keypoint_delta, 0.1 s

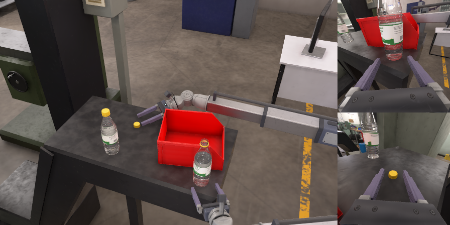R -126 906 1079, -90 24 -36, -37 0 93, 54. L 133 909 685, -18 26 95, 98 0 19, 80. Camera 936, 0 63 78, 100 0 0

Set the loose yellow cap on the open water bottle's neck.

R479507490500514510507513496 L500501500499499500499499500
